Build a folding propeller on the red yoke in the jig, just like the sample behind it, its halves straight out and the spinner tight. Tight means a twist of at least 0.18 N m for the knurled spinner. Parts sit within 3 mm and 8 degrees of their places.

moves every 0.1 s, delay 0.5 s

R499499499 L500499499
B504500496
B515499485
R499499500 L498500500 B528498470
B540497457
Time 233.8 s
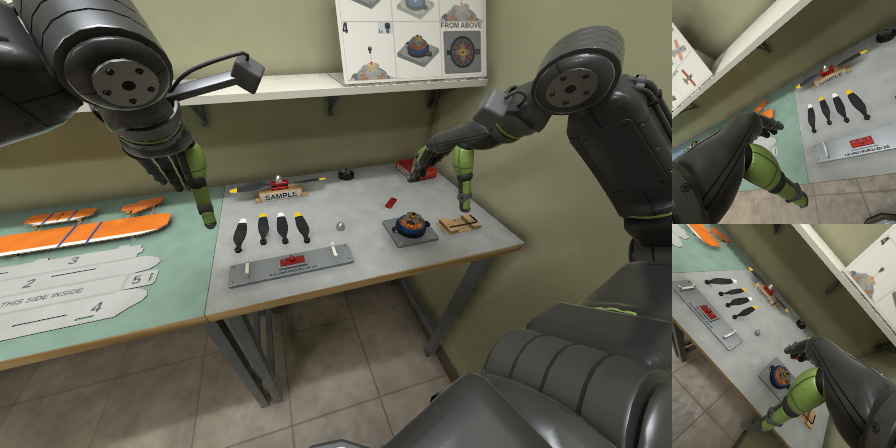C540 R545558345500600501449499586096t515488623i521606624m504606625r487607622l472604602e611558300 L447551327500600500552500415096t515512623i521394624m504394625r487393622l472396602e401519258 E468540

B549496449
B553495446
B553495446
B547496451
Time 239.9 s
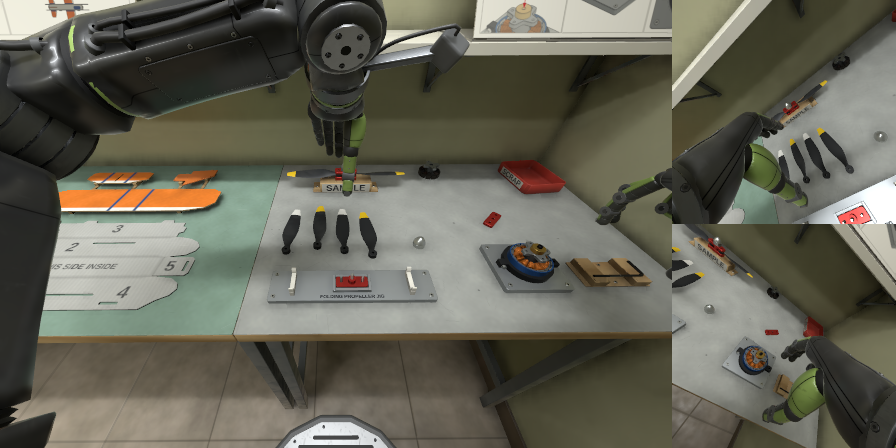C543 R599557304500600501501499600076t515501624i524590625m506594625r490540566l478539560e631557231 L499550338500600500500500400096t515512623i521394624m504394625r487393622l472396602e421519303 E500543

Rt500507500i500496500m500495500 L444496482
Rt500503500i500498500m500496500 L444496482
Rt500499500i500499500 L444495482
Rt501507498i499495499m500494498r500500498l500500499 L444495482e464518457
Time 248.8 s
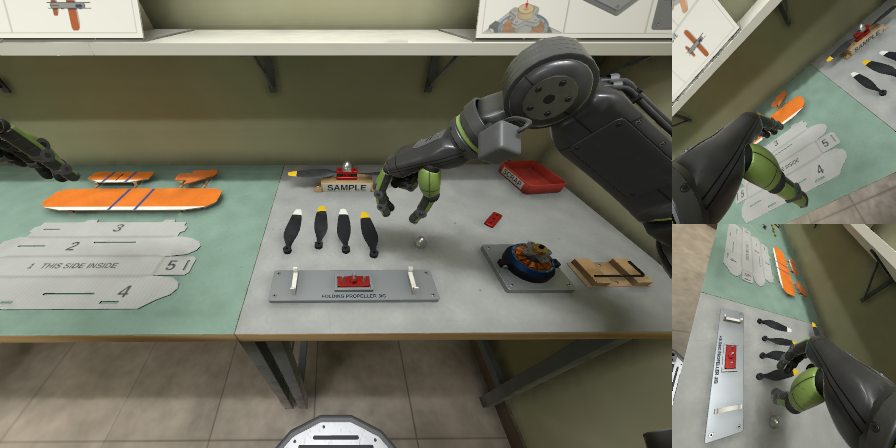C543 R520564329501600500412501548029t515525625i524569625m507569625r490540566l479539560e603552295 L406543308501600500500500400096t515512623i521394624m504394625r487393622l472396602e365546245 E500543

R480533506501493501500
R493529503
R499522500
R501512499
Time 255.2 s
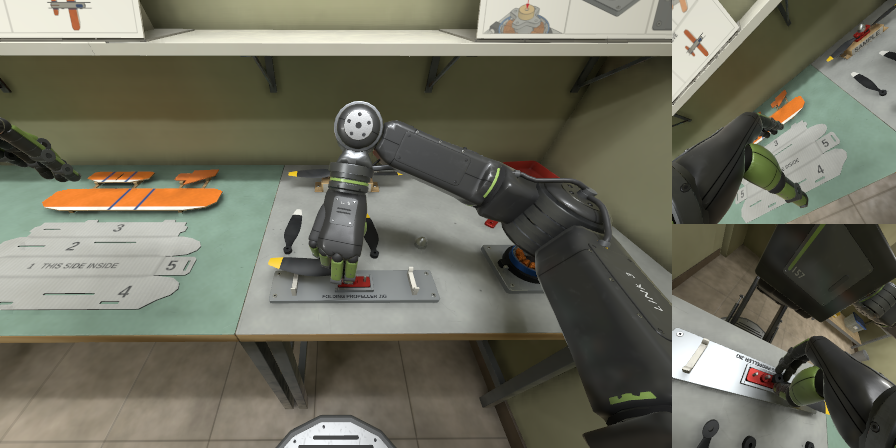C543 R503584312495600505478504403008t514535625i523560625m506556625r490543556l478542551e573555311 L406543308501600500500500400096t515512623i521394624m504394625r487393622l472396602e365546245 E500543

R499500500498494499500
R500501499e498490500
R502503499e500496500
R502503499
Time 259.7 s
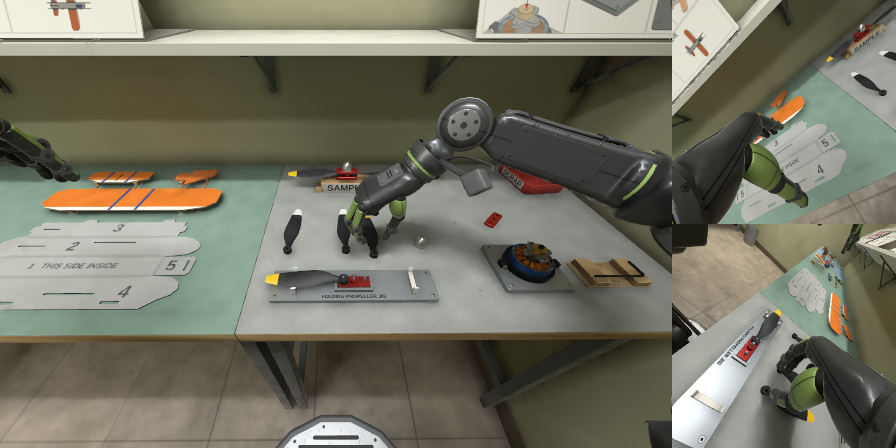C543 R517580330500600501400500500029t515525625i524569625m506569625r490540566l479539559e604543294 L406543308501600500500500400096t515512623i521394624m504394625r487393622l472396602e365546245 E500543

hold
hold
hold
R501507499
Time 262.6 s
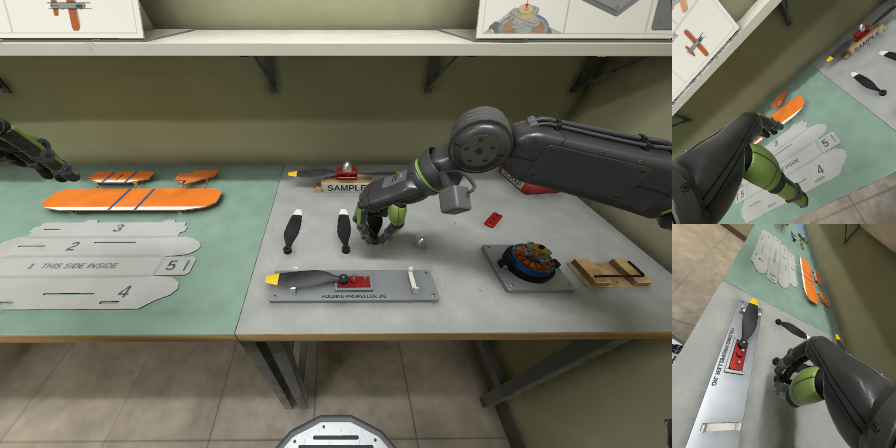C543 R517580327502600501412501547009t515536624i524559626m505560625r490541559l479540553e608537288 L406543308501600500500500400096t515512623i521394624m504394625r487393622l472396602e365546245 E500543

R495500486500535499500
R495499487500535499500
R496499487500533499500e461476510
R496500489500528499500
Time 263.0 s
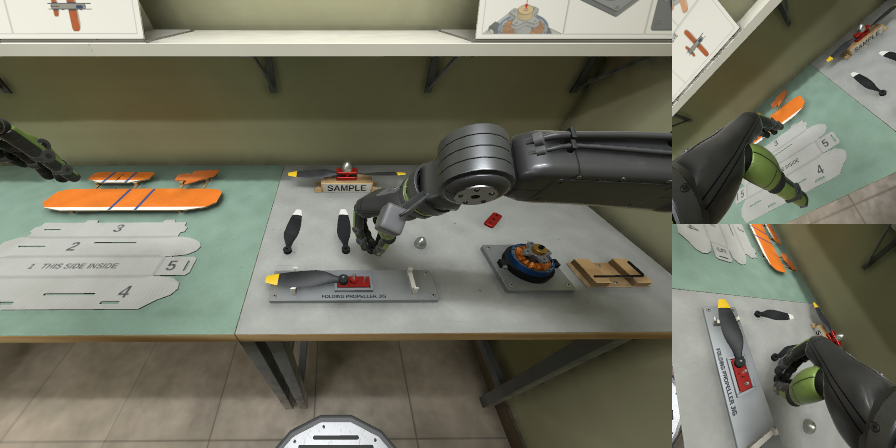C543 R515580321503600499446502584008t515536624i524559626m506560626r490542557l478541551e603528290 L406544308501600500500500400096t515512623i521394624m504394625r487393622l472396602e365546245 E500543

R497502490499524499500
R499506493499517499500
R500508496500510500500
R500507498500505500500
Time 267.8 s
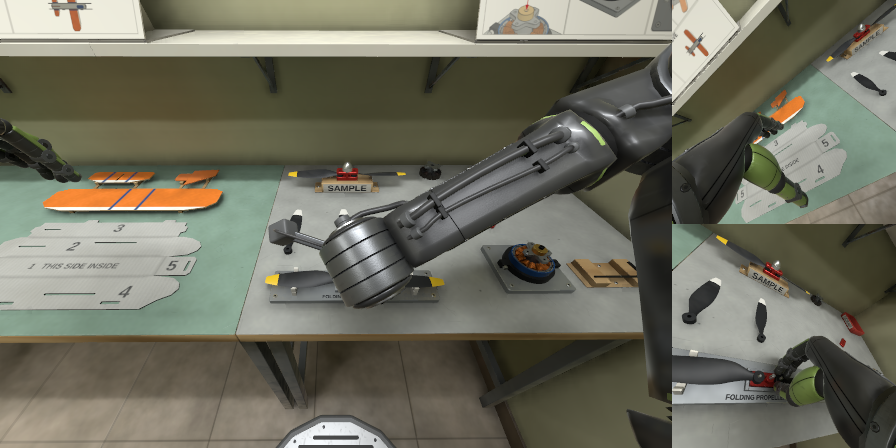C543 R511589312498600507538494592008t514536624i524558625m506560625r489543556l478542551e572516301 L406544308501600500500500400096t515512623i521394624m504394625r487393622l472396602e365546245 E500543

hold
R501499500500499500500t502508498i498494498m500497499
Rt500501500i500499500m500499500
Rt500498500i500502500m500502500
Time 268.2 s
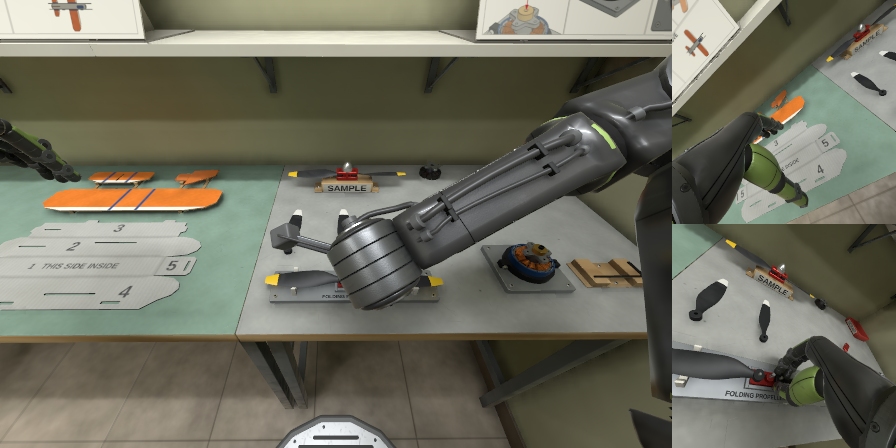C543 R511589312498600507534494594008t515536625i524558625m506559625r489543556l478542551e573516301 L406544308501600500500500400096t515512623i521394624m504394625r487393622l472396602e365546245 E500543

Rt500496500i500504500m500505500
Rt501490499i500510499m500511499r500499502l500499502
Rt501490499i500510500m500511500r501497503l500500503
Rt500494499i500506500m500505500r500499505l500499503
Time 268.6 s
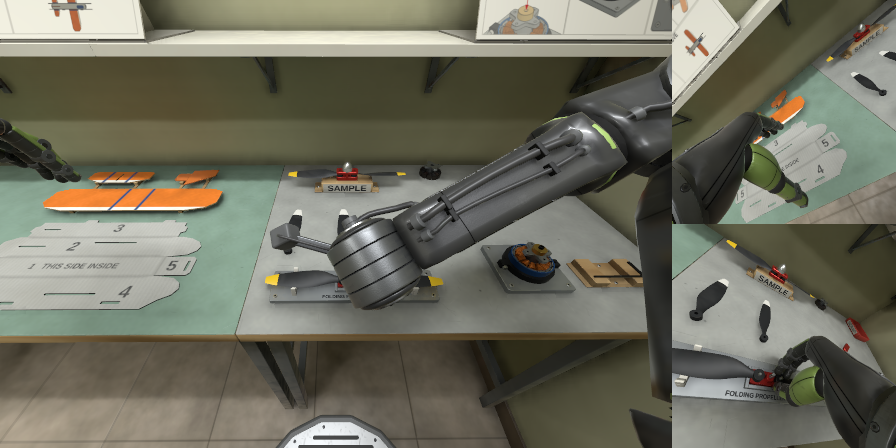C543 R511589312498600507534494594009t515535625i524559625m506560625r489543556l478542551e573516301 L406544308501600500500500400096t515512623i521394624m504394625r487393622l472396602e365546245 E500543

Rt500498500m500500501r500499503l501498505
Rm500498500r500501505
Rr500499505l500500503
R501495499l500500502
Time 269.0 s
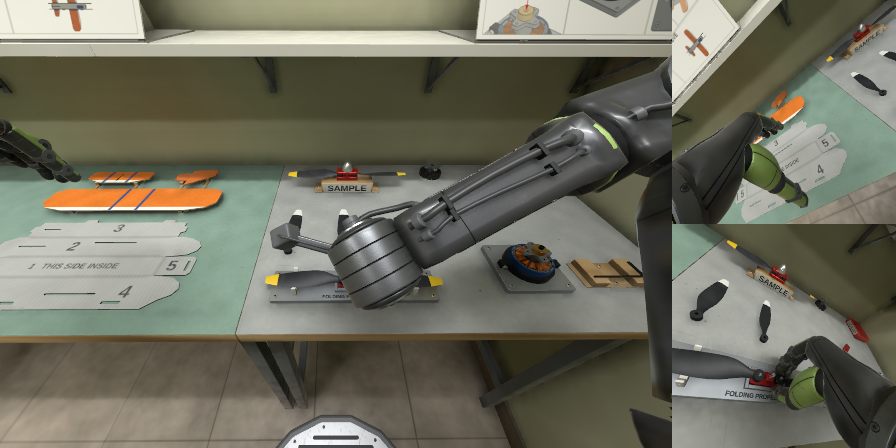C543 R511589312498600507534494594023t515528625i524566625m506567625r490542557l478541552e574516301 L406544308501600500500500400096t515512623i521394624m504394625r487393622l472396602e365546245 E500543

R501487499r500500502
R504482502r500500501l501500501
R509482504l501500501
R509486504
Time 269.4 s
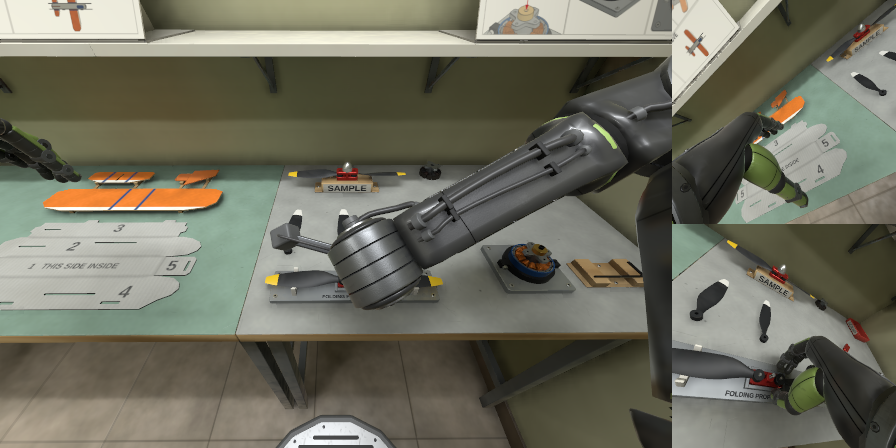C543 R511589312498600507534494594030t515524624i524570625m506569625r490541563l478539557e574516301 L406544308501600500500500400096t515512623i521394624m504394625r487393622l472396602e365546245 E500543

R505493502
R502498501
hold
hold
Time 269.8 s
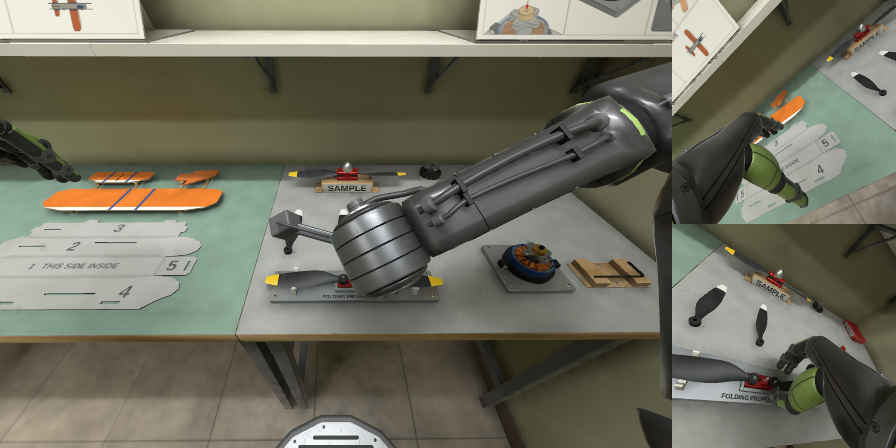C543 R512583313498600507534494594030t515524624i524570625m506569625r490540566l478539559e576514299 L406544308501600500500500400096t515512623i521394624m504394625r487393622l472396602e366546245 E500543

Ri499501501m500499500
Rt500492501i498510502m499492496
Rt500479502i497523502m499478478
Rt500470500i494529499m500478463
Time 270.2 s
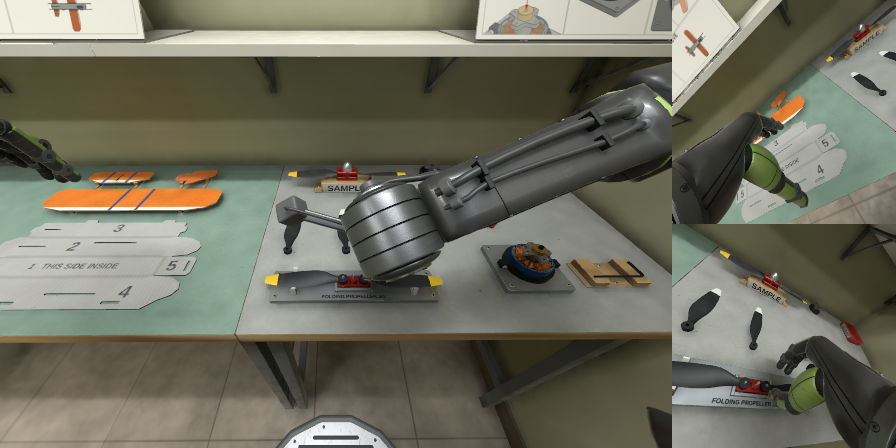C543 R514581314498600507534494594030t515524624i524570625m506569625r490540566l479539559e579513297 L406544308501600500500500400096t515512623i521394624m504394625r487393622l472396602e365546245 E500543

Rt500472497i493525496m501487460
Rm501496472
Rm500499488
Rm500499495
hold
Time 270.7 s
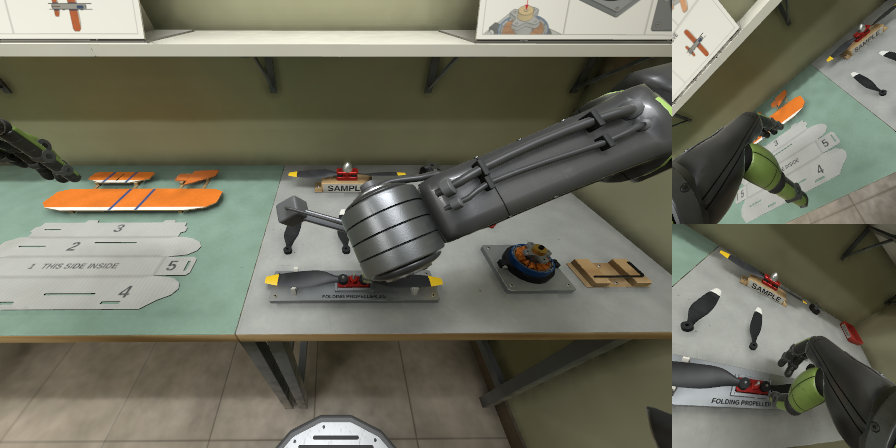C543 R514581314498600507534494594044t515511626i522587628m505552611r490540566l479539559e579513297 L406544308501600500500500400096t515512623i521394624m504394625r487393622l472396602e365546245 E500543

hold
hold
hold
R511500505500497500500t500514502i499493502
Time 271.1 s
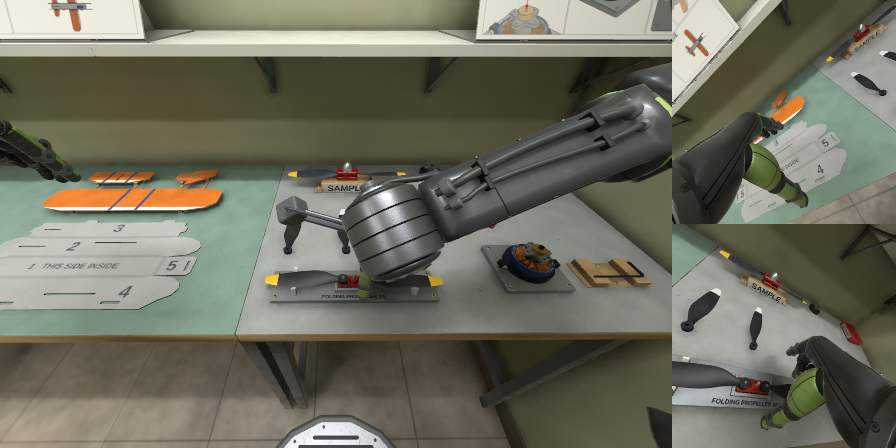C543 R514581314498600507534494594071t515488623i516605624m506544575r490540566l479539559e579513297 L406544308501600500500500400096t515512623i521394624m504394625r487393622l472396602e365546245 E500543

R522500511500492500500t500517499i499489501
R536500519499487500500t500516496i500489501
R547500525499482500500t500512490i500489496e567524466
R552499528499480500500t501511485i500488489
R554499529500479499500t501511487i501487483
R554500530500478499500t501512492i501490486
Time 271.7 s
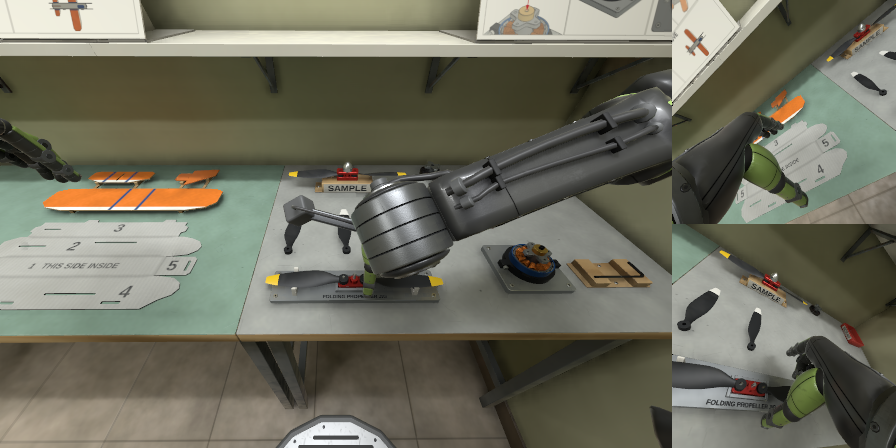C543 R518581316498600507528494596057t515499624i515599626m506544575r490540566l479539559e587516295 L406544308501600500500500400096t515512623i521394624m504394625r487393622l472396602e366546245 E500543

R555499531500478499500i502490493
R555499531500478498500t500502499i499501501
R555500531500478498500t500504499i500499500m500500498r500500499l500500499
R555500531500478499500t501500500i500496499m500500499r500500501l500499500e508511485
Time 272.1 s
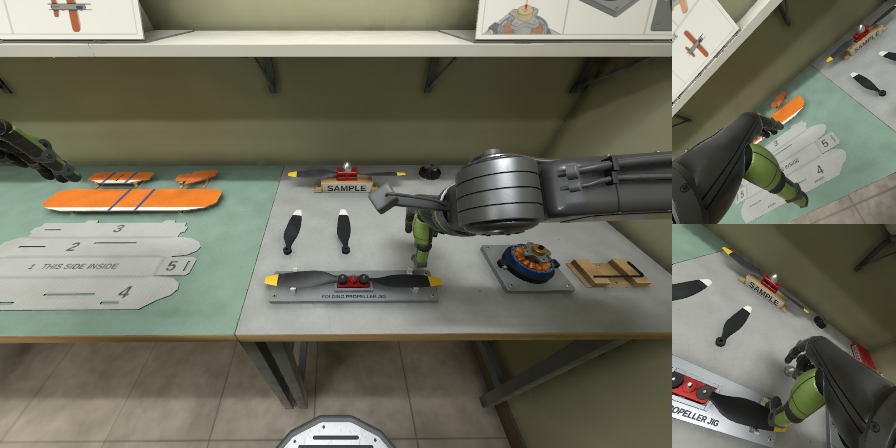C543 R539581328497600504500496600032t516515609i515581615m506544575r490540566l479539559e614528278 L406543308501600500500500400096t515512623i521394624m504394625r487393622l472396602e365546245 E500543

R555499531500478499500i500498498e503506495
R554499530500478498500t500498500i500499499m500500501r500500501l500500501e498504507
R551502528500480498500t500503499i501496499m500500499r500500499l500501499e495503513
R540510523500484498500t500501500i501497500m500500501r500500499l500501500e493504517
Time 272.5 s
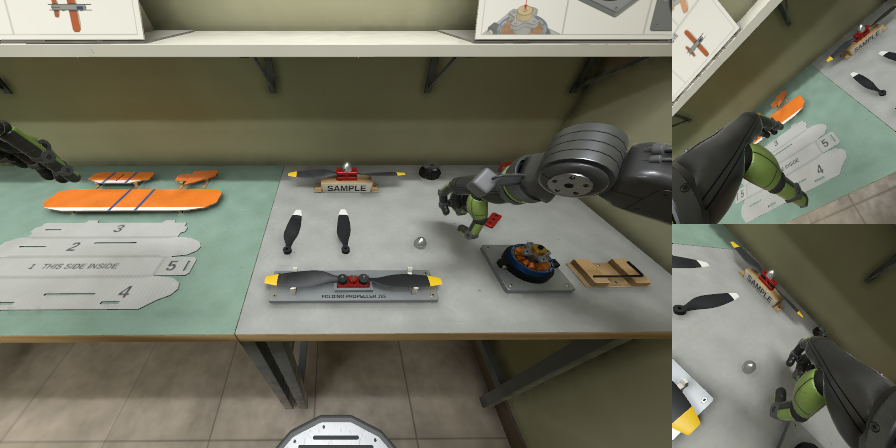C543 R563581341498600502468497595023t516522606i516576609m506544574r490540566l479539559e626540263 L406543308501600500500500400096t515512623i521394624m504394625r487393622l472396602e365546245 E500543

R528517516501488499500t500502499i500497499m500500499e495506513 L500499500
R515520508501493499500t500498501i500500501m500500501l501500501
R505519502t500502500i500497500m500500499l501500500
R500512500t500499501i500500501m500500501
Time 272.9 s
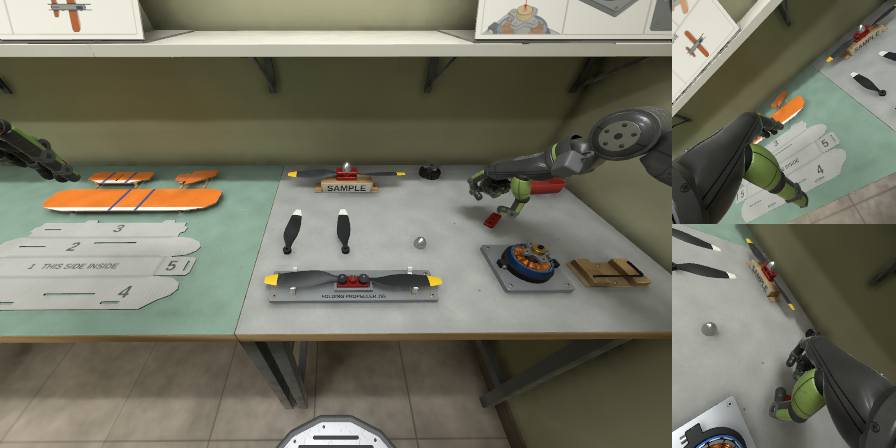C543 R586581354499600501441499580020t517523606i517572607m506544574r490540566l478539559e625542264 L406543308501600500500500400096t515512623i521394624m504394625r487393622l472396602e365546245 E500543

R500505499
Rt500499500
hold
hold
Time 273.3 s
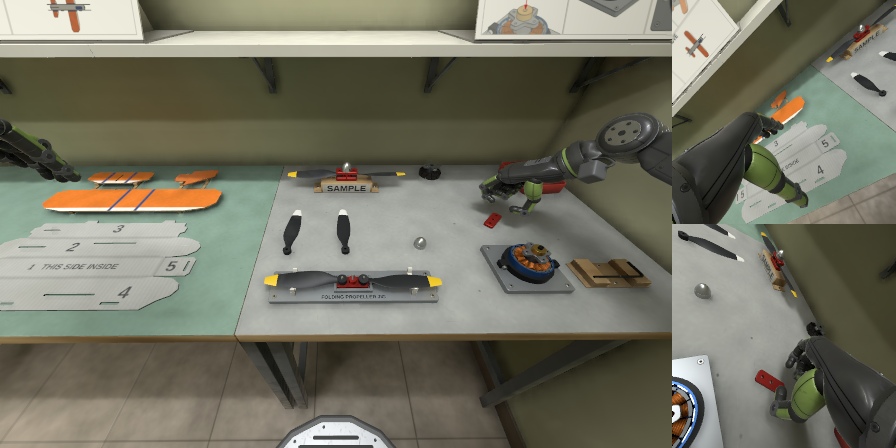C543 R594590358500600501432499573018t517524606i517569607m506544574r490540566l479539560e624545268 L406544308501600500500500400096t515512623i521394624m504394625r487393622l472396602e365546245 E500543

hold
hold
R499499500
hold
R499499499
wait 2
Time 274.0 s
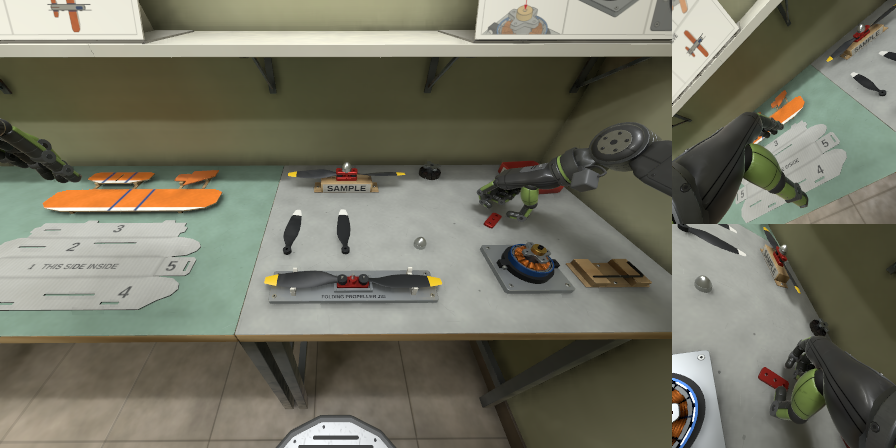C543 R594591358500600501432499573018t517524606i517570608m506544574r490540566l479539559e624545268 L406543308501600500500500400096t515512623i521394624m504394625r487393622l472396602e365546245 E500543

R500506500
R500514500
R501516500
R501513500t501505500i501495500
R500508500
R500503499i500495500
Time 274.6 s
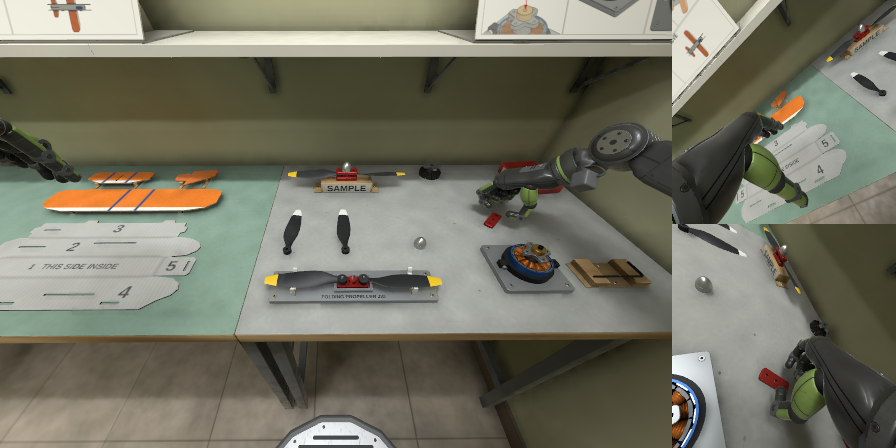C543 R594591358500600501432499573018t517524606i517570608m506544574r490540566l479539559e624546268 L406543308501600500500500400096t515512623i521394624m504394625r487393622l472396602e365546245 E500543

R500500499500499500500t500502500i500495500
Ri500495500
Ri500499500
Rt500500499i500498499m500500499
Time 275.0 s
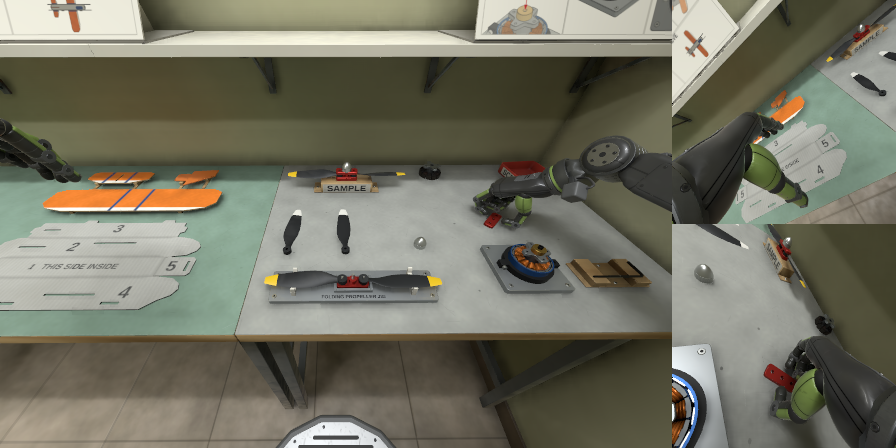C543 R594598358500600501432499573014t517526606i518567608m506544574r490540566l479539559e624548268 L406543308501600500500500400096t515512623i521394624m504394625r487393622l472396602e365546245 E500543

Rt500503498i501496498m500500497r500500497l500500498
Rt500505498i501494497
Rm500500497r500500497l501500497
Rt500507498i501492497m500500497r500500497
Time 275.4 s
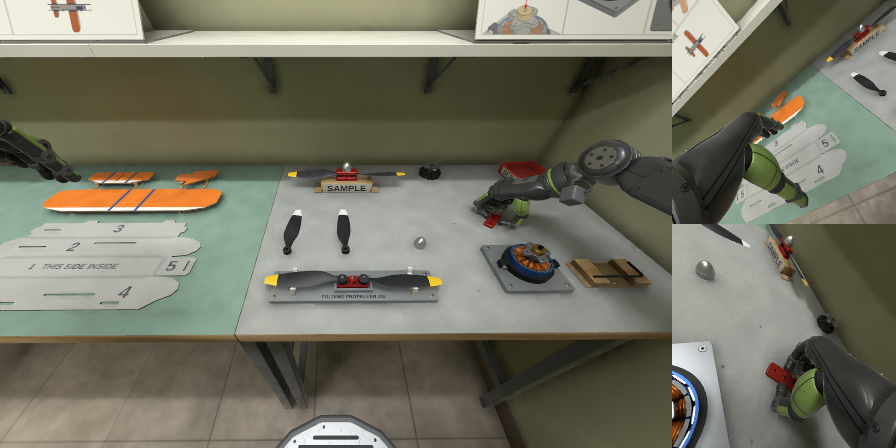C543 R594598358500600501431499573010t517529607i518563608m506544574r490540566l479539559e624548268 L406543308501600500500500400096t515512623i521394624m504394625r487393622l472396602e365546245 E500543

R500498500t501507498m500500497l501500498
R500489500m500500497r500500497l500500498
R498478499500501500500t501506497m500500497l500500498
R487468493500503500500m500500497r500501497l500500498
R475466486500506500500e503486489
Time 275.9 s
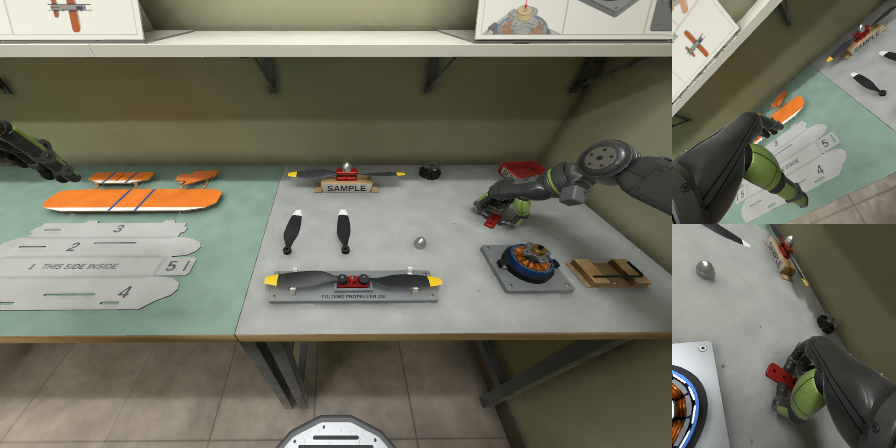C543 R594598358500600501431499573009t517530606i518563608m506544571r490540563l479540557e624548268 L406543308501600500500500400096t515512623i521394624m504394625r487393622l472396602e365546245 E500543

R462475479500510500500m500500497r500501498l500501498
R451488473500512500500
R447496471500513500500
R446499471500514500500m500501499r499501499l500501499
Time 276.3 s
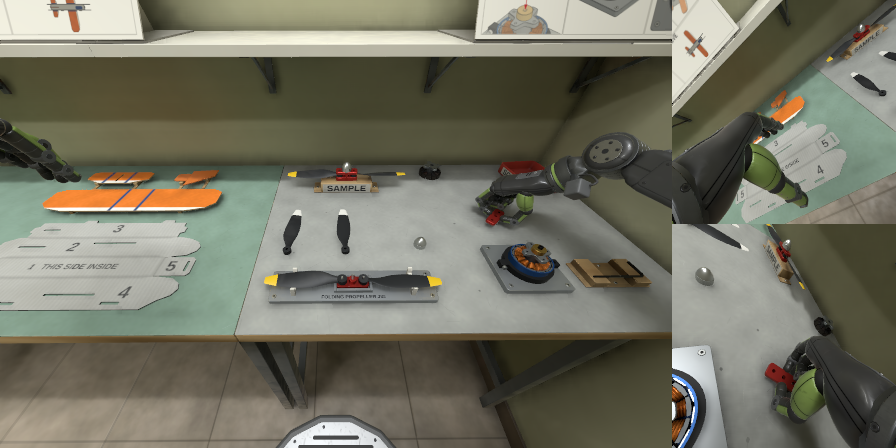C543 R593592358500600501432499574008t518530607i518562608m506544567r490540560l479540554e624546267 L406543308500600500500500400096t515512623i521394624m504394625r487393622l472396602e365546245 E500543

R446500471499514500500e494487509
R446499472499514500500e489483517
R446499472500514500500r500502499e483480524
R446500471500514500500e477477530
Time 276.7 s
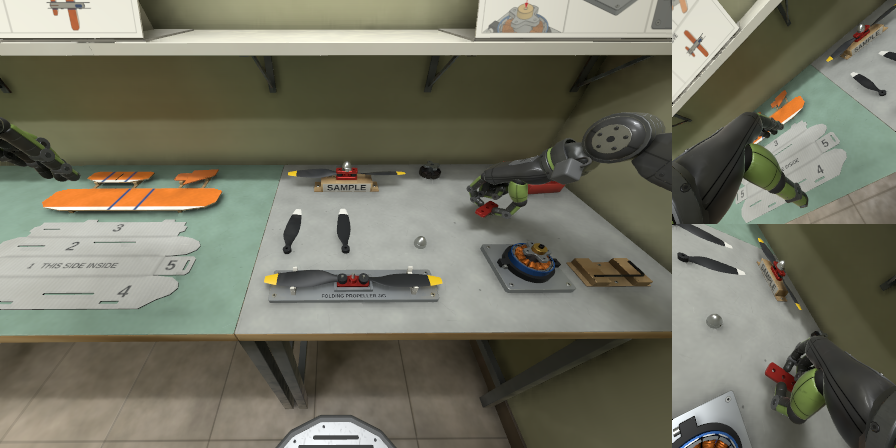C543 R578583350501600501442499581008t518530607i518562608m506544564r490541557l479540552e626542263 L406543308501600500500500400096t515512623i521394624m504394625r487393622l472396602e365546246 E500543

R447499472500514500500
R447499472500514500500
R448499472499513500500
R450499474499513501500e442471536
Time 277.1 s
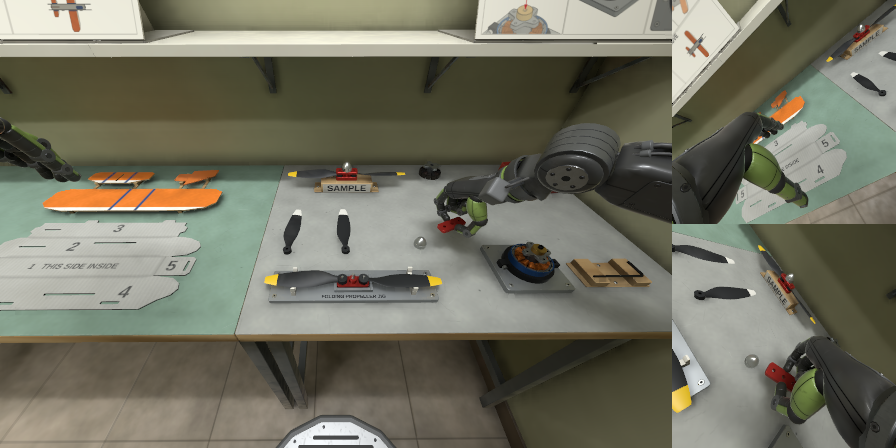C543 R555583338502600501459499591009t518530607i518562608m506545563r490542556l478541551e623537267 L406543308501600500500500400096t515512623i521394624m504394625r487393622l472396602e365546246 E500543

R456500477500512501500
R464501480500510500500
R474503485500507500500
R483504490500505500500
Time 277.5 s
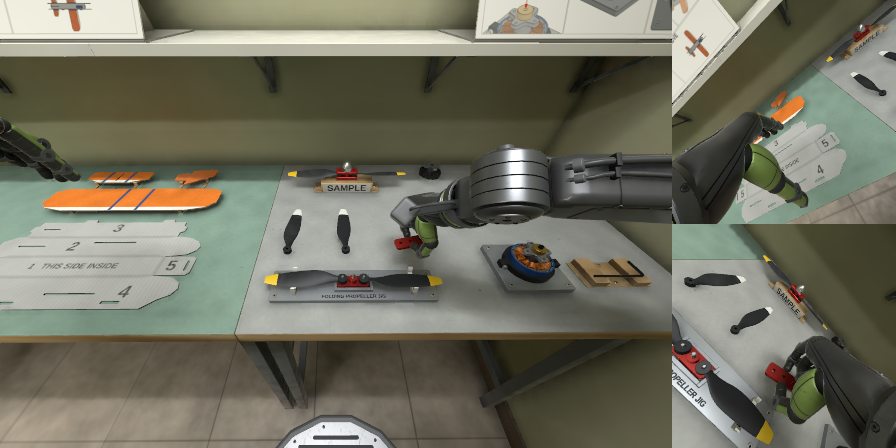C543 R531583325503600502479499598009t518530607i518562608m506545563r490543556l478541551e610526282 L406543308500600500500500400096t515512623i521394624m504394625r487393622l472396602e365546246 E500543

R492504495
R498503499
R501502500
hold
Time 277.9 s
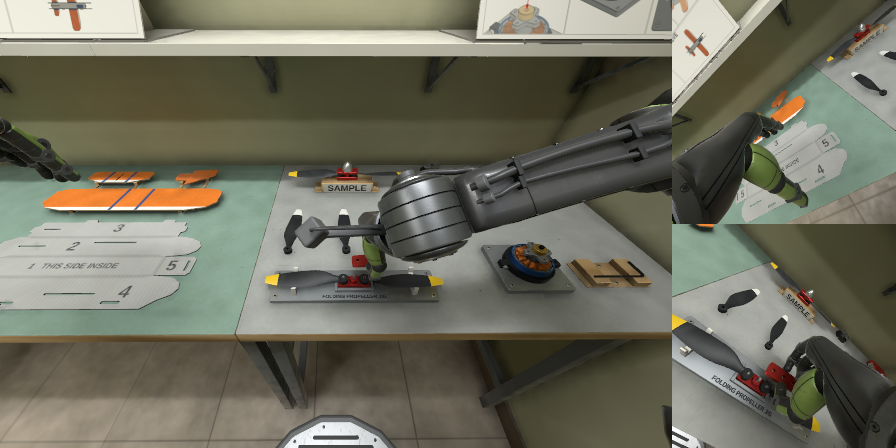C543 R510584315503600501497499600009t518530607i518562608m506545563r490543556l478541551e582515297 L406543308501600500500500400096t515512623i521394624m504394625r487393622l472396602e366546246 E500543

R501500500
R501500500
hold
hold
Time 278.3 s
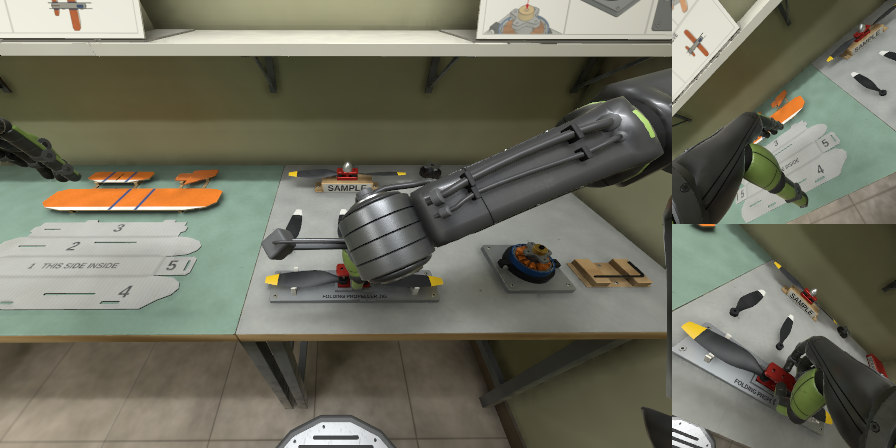C543 R507586313503600501500499600009t518530607i518562608m506545563r490543556l478541551e578515299 L406543308501600500500500400096t515512623i521394624m504394625r487393622l472396602e365546246 E500543

hold
hold
R502500499
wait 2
R501499500
Rt499506496
R501499500500500501500
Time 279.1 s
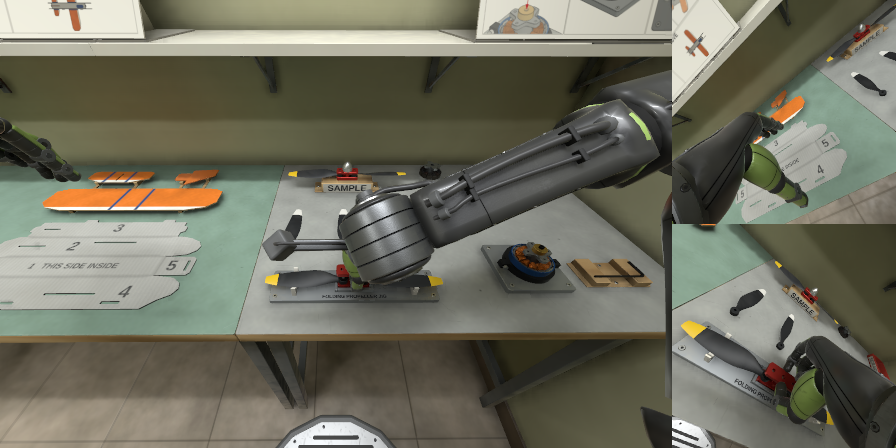C543 R507586313503600501500499600009t518530607i518562608m506545563r490543556l478541551e578515299 L406543308501600500500500400096t515512623i521394624m504394625r487393622l472396602e365546246 E500543

R502500500499497504500
R503501500498495506500
R503502500498496504500
R501503500
R500504499
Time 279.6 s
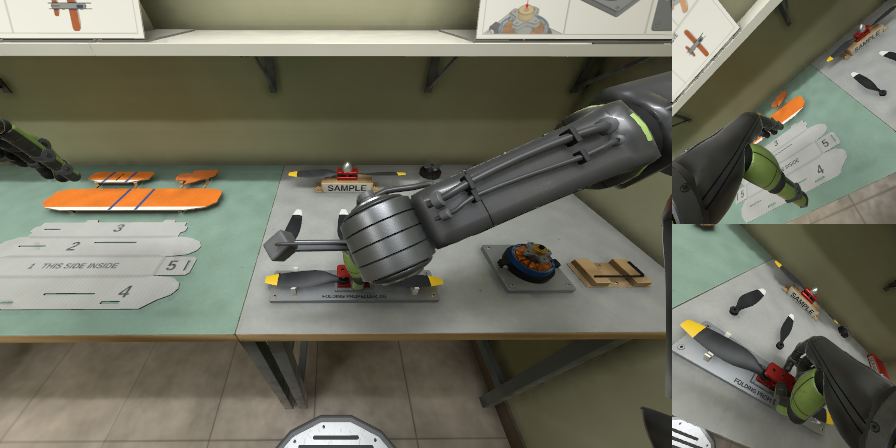C543 R507586313503600501500499600009t518530607i518562608m506545563r490543556l478541551e579516299 L406543308501600500500500400096t515512623i521394624m504394625r487393622l472396602e365546246 E500543

R500504499
R501504500
R501504500
R501504500
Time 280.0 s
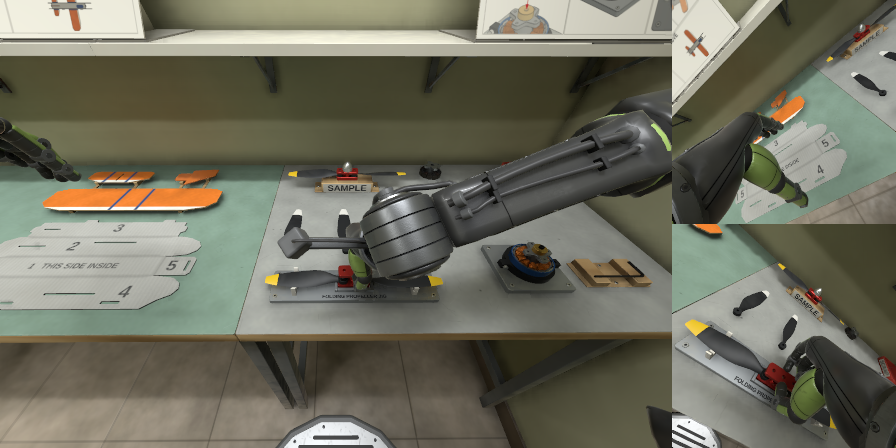C543 R507587313497600499495501600009t518530607i518562609m506545563r490543556l478541551e584518298 L406543308501600500500500400096t515512623i521394624m504394625r487393622l472396602e365546246 E500543

R501504500
hold
hold
R501500500
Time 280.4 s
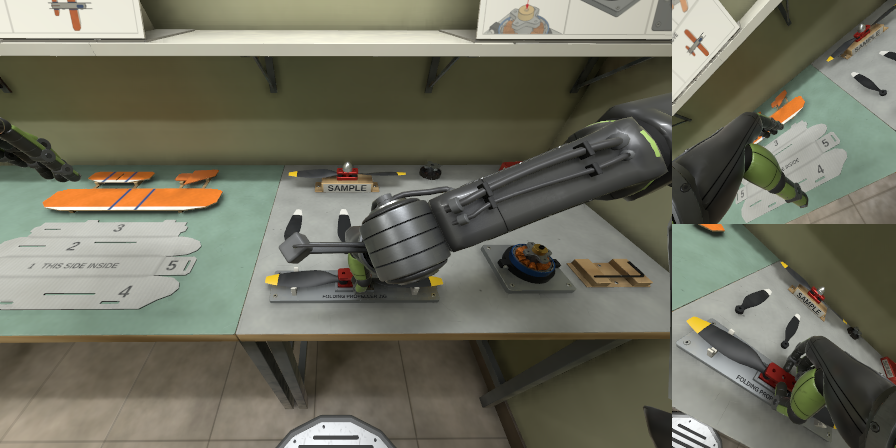C543 R507589313497600499495501600009t518530607i518562609m506545563r490543556l478541551e584520299 L406543308501600500500500400096t515512623i521394624m504394625r487393622l472396602e365546246 E500543

hold
hold
Rt499504498i501493497
Rt500502499i501498499
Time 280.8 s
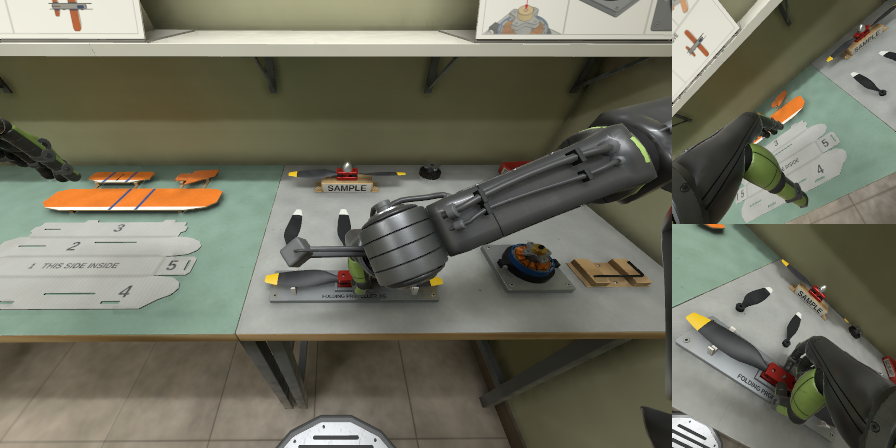C543 R507591313497600499495501600009t518530606i518563609m506545563r490543556l478541551e583520300 L406543308501600500500500400096t515512623i521394624m504394625r487393622l472396602e365546246 E500543

Rt500499500i500501500
Rt500496500i500503500
Rt499494500i499505500
Rt499492501i499508499m500499505r500498504l500499501
Rt499497500i499505499m500500506r500499503l501498505
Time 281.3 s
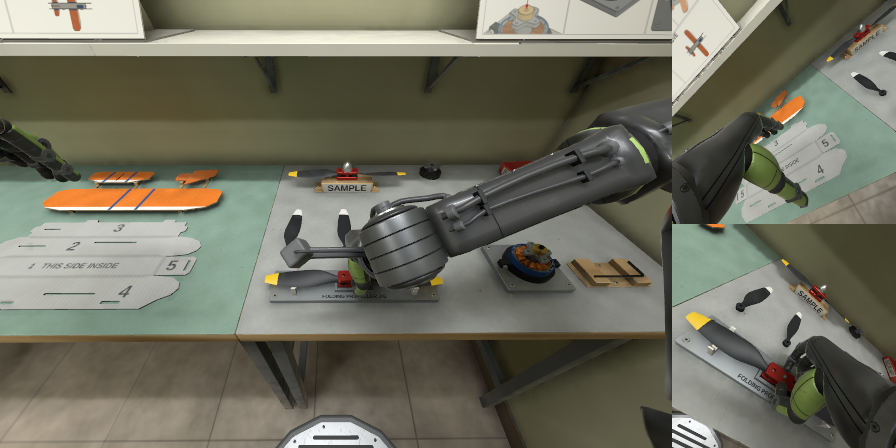C543 R507591313497600499495501600009t518530607i518562609m506545563r490543556l478541551e583521299 L406543308501600500500500400096t515512623i521394624m504394625r487393622l472396602e365546246 E500543

Rm500500506r500498507l500499504
Rm500500506r500500504l500499503
Rm500499505r500500504l500500502
R501498500m500499504r500500502
